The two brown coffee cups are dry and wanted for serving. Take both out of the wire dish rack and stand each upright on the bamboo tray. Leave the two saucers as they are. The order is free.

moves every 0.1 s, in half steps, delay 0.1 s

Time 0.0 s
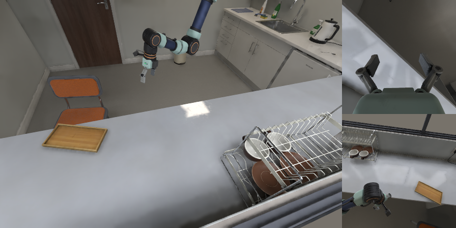C547 R470632443486599495544511589096e532601493

hold
R511498493500496502500
R530492485497488506494
R551488472495480510500
R568484462493474511495
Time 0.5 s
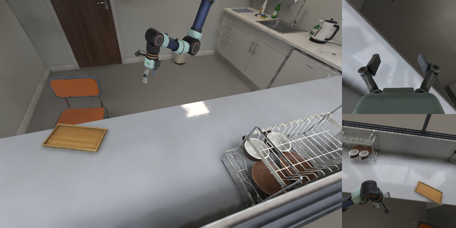C547 R475630440482598493537514592090e536602494

R576482455493468513500
R583482453491466513496
R580482455491468513500
R583480453491466513496
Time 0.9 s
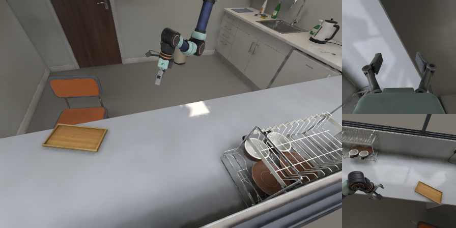C547 R492626430475595482513522597082e546605497

R581480453493466513500
R583480453493466513497
R581480453491468513500
R583480453491466513496
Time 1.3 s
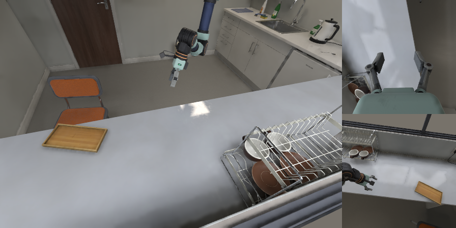C547 R509622421471591471487526596075e551606500

R583480451491466515500
R581482453491468513496
R581480453491468513500
R583480451491466513496
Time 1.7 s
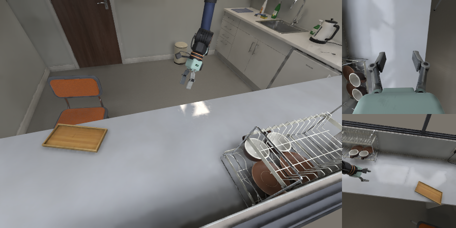C547 R524618412469586460465529589067e554606501

R585480452491466513500
R583480453493466513497
R583480453493466515500
R585480452491466513496
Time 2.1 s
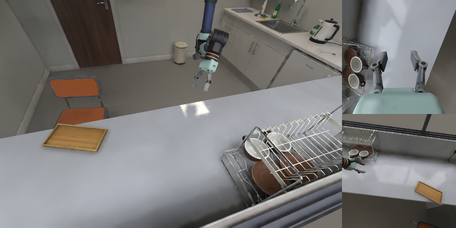C547 R542614402472581448441528576059e557606499

R583480453491466513500
R583480453491466513496
R583478453491466513500
R585480454491466513497
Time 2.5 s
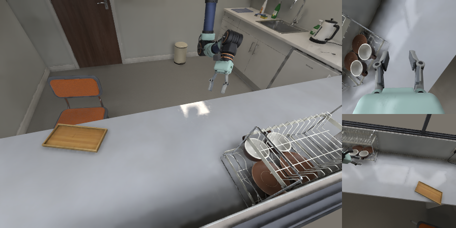C547 R562609391478573436420524555051e562605493

R581480453493466513500
R583480453493466515497
R574480457493470513500
R561484465493474509500
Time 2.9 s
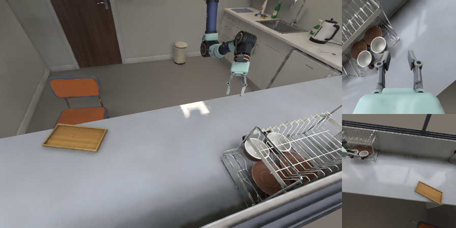C547 R579605382486568428408517534045e566602487

R540490476495482506500
R517496490
hold
hold
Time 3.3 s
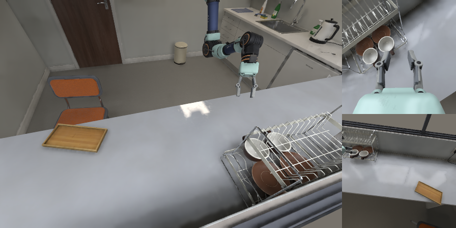C547 R584603378490566426405515526045e568602485

hold
hold
R500502500
R500508500e500510502
R500520500e500522502
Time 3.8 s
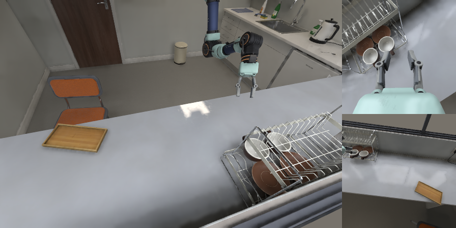C547 R584604378490566426405516526045e568602485

R500534502e500536502
R500546500e500544504
R500556500e497546506
R500550500e498544504
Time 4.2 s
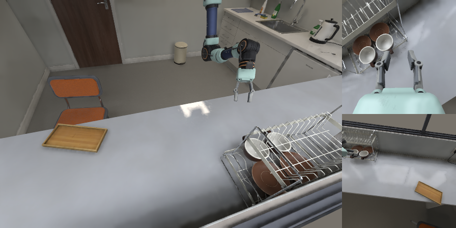C547 R584612378490566426405516526045e568608485

R500546500e500544504
R500540500e500544500
R500542500e500544502
R500542500e500544500
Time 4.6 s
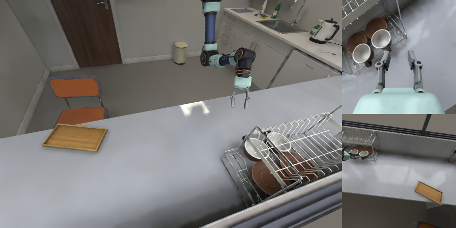C547 R584623378490566426405516526045e567620486

R500540500e500544500
R500540500e500544500
R500542500e500542502
R500542500e500542502
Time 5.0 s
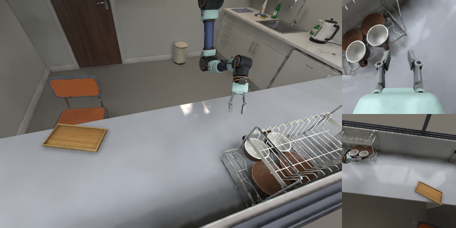C547 R584632378490566426405516526045e567629486

R500538500e500540500
R500532500e500540496
R500518500e502530496
hold
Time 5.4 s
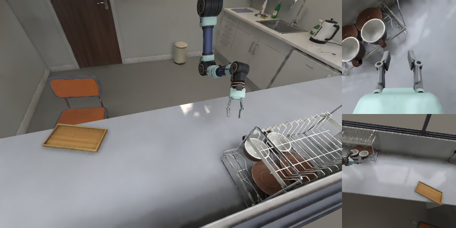C547 R584638379490566426405516526045e568637485

hold
hold
hold
hold
B503500500
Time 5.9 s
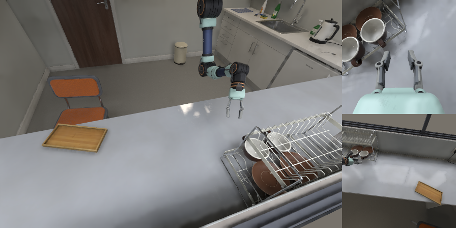C547 R584638378490566426405516526045e568637485

B515502500
B531504500
B545506500
B551507500
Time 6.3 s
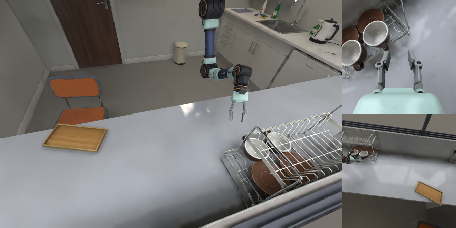C547 R589638368491566426405516526045e572637475

R500500498500500500500 B549507500
B540505500
B525503500
hold
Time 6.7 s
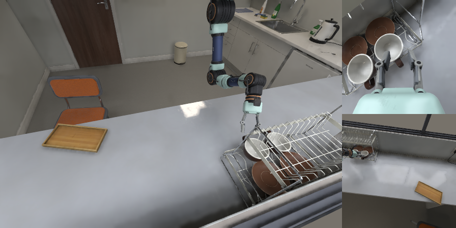C547 R596638353491566426405516526045e578637461

hold
hold
hold
hold
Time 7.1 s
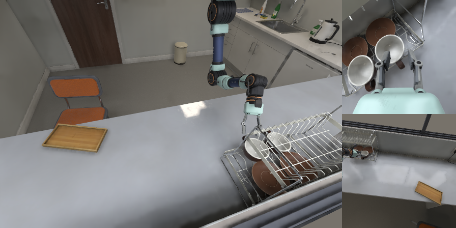C547 R596638353491566426405516526045e579637459

hold
hold
R493522485
R485542470
R481552462
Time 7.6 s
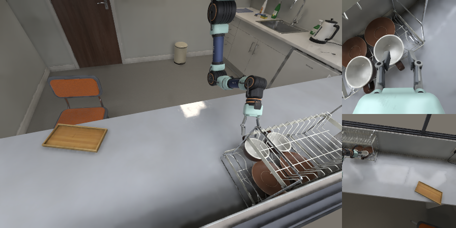C547 R594643350490566426405516526045e579637459

R485552463
R491548465
R495540467500500500460
R496524480500500500460
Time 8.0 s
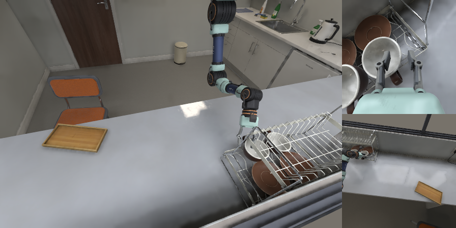C547 R592652343490566426405516526045e578636457

R497512490498500500460
R500504496498500500461
hold
hold
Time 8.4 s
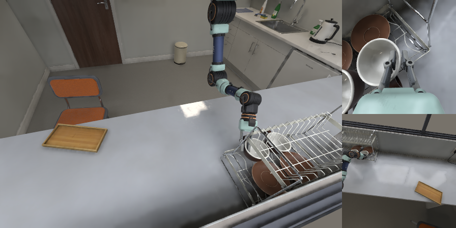C547 R592654341490566426405516526011e578635455

hold
hold
hold
R497480506
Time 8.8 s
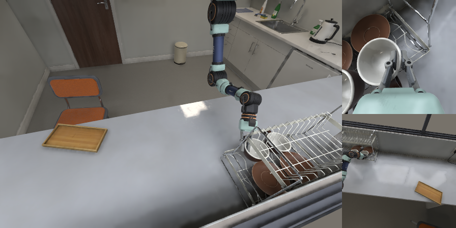C547 R592655341490566425405515526011e578635455

R492464517
R478460538500506500500
R464466561500512500500
R451472580500516498500
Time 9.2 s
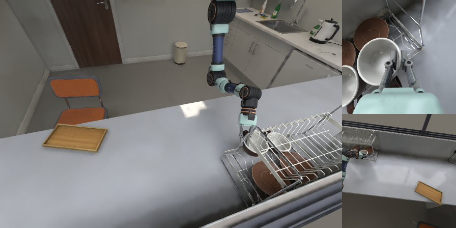C547 R589648346488566426405515529010e577636457

R440478583500518498500
R425486575500518500500
R412492562500520500500
R401498549500520500500
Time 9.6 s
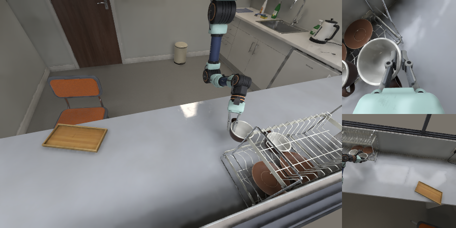C547 R573644364479566428410516541010e572641473

R394500541500520500500
R393502532500520502500
R391504526500520502500
R389504524500520500500
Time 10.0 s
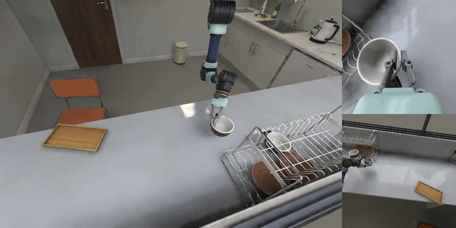C547 R553645371470566431416515552010e570642478

R389504524500520500500
R389504524500520500500
R387506526500520500500
R387506526498518502500
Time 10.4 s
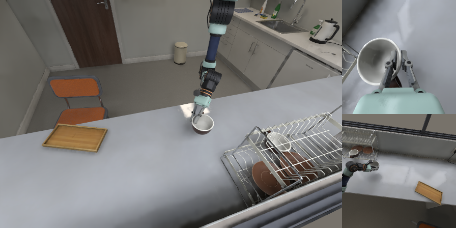C547 R527646377460567437425516564010e567642480

R391506524498518502500
R389504524500520500500
R387502524500520500500
R387504524500518500500
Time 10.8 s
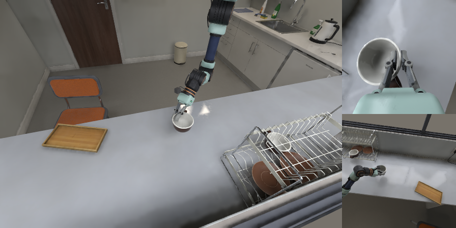C547 R505647382453566442433516573010e563641477

R389506526500518500500
R391504524500518500500
R389504526500518502500
R387504526498520502500
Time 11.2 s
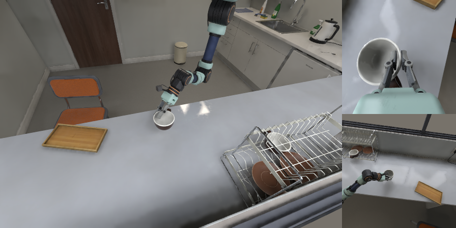C547 R482649387446567449443515581010e556640472

R389504526498520500500
R391502524500518500500
R389502526500518500500
R389504526500520500500
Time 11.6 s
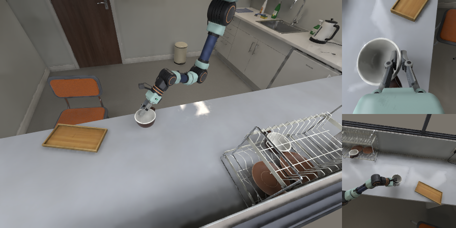C547 R459650392440567456454515587010e546637467

R389508526500520502500
R395512525498518502500
R401516523498516500500
R420518519500512500500
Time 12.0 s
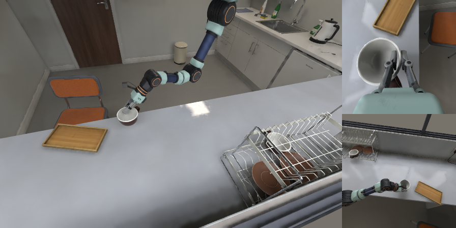C547 R437653397434566464465515593010e535631463

R443516513500510500500
R473510508
R492502503
R498498502
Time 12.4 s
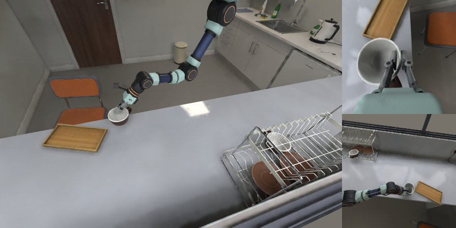C547 R430656399433567468469515594010e530629461

hold
hold
R500498498498500500500
B500497500
B500489500
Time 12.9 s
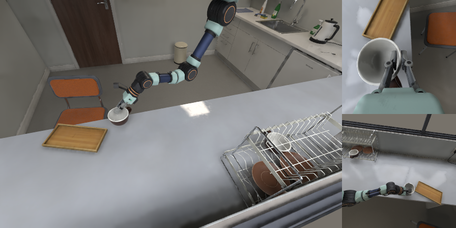C547 R429656399433566467469515594010e530629462

B500477500
B500465500
B500455500
B500446500
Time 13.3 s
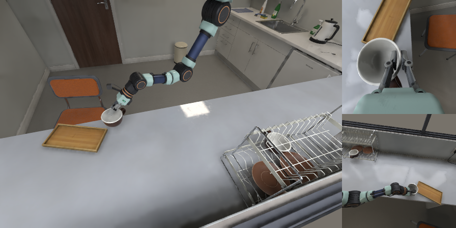C547 R417656395433566467469515594010e518629458

B500439500
R498498500 B500434500
B500433501
B500434501
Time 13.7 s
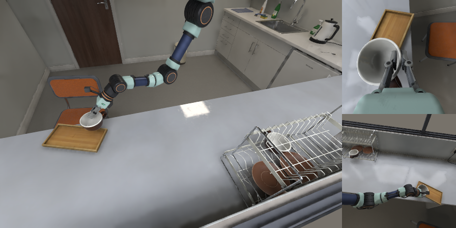C547 R394656388433566467469515594010e498629452

B501436500
B501442500
B500449500
B500458500
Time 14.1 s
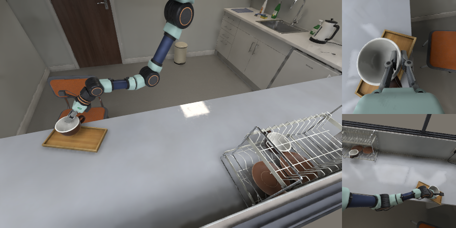C547 R366656379433566467469515594010e467629442

B500469500
B500480500
hold
hold
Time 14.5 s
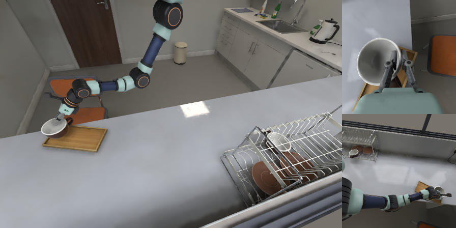C547 R357656377433566467469515594010e458629439

hold
hold
hold
hold
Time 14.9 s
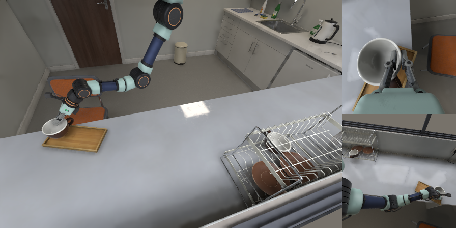C547 R358656377433566467469515594010e459629439

R500514502
R500530502
R500540504
R500532502
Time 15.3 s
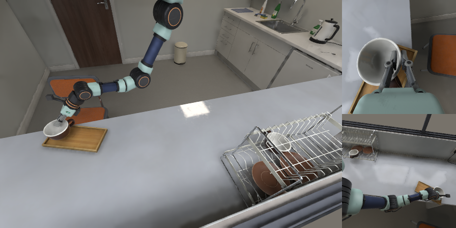C547 R358661377433566467469515594010e459629440

R500522502
R500514500500500500529
R500506500
hold
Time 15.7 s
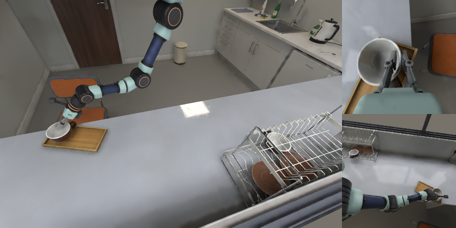C547 R357665377432566467469515594015e459629440

hold
hold
hold
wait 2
R514476505
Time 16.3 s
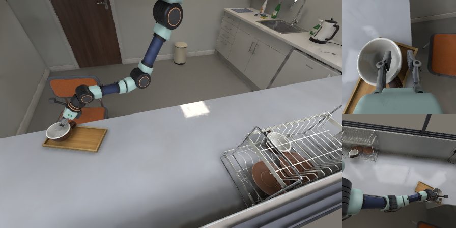C547 R357665377433566467469515594040e459629440

R529452513500500500505
R547442516
R559440515500498500500
R580456507500494500500
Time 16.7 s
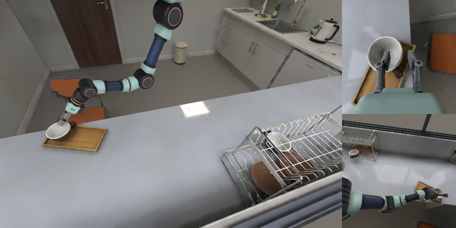C547 R367653380433566467469516594045e466633444

R597472499500488500500
R611486494502484498500
R615492492502484498500
R615496490500484500500
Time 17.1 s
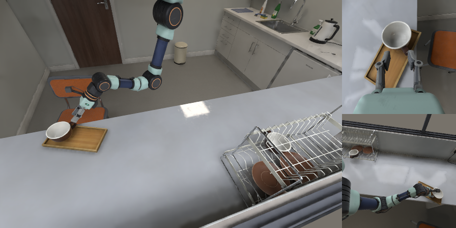C547 R389649380437567461460515590045e478639450

R614498488500484500500
R614498488500484498500
R614496488500484498500
R617496491500484498500
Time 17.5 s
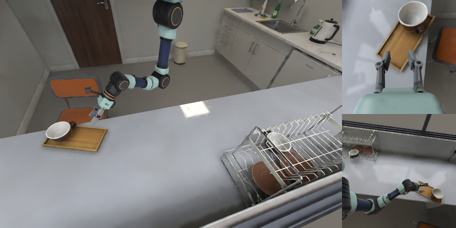C547 R409648377440566455451515586045e488641456

R617496491500484500500
R613498490500484500500
R615498490500484498500
R615496490500484498500
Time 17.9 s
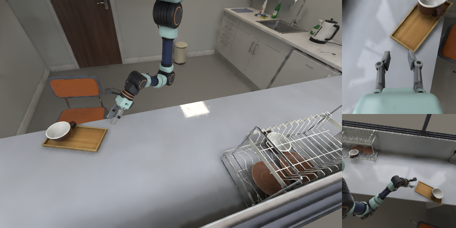C547 R436647375446567448441515580045e498642467

R616496488500484498500
R616496488500484498500
R614496488500484498500
R618496489500482498500
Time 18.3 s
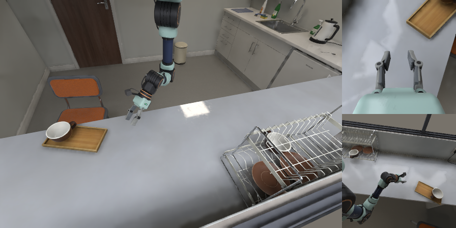C547 R460646373452567443433515573045e498642474

R617498491500482498500
R617496491500484498500
R613496490500484498500
R614496488500484498500
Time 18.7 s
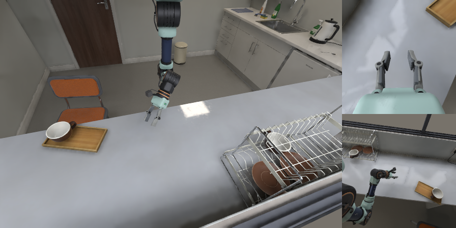C547 R484645371459567438425515565045e496642474

R615496490500484498500
R618496489500484498500
R615496490502484498500
R618496489502482498500
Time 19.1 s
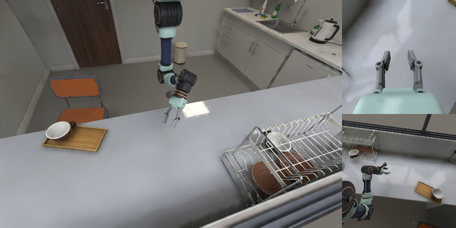C547 R508645369466567434419515557045e497642467

R620496489500482498500
R615496490500484498500
R615496490500484498500
R617496491502484498500
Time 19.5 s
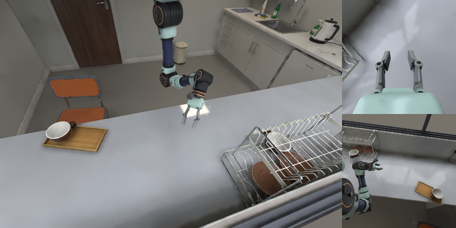C547 R533644367474567431413515547045e504642458

R615496490502484498500
R617494491500482498500
R617494491500482498500
R617496491500484500500
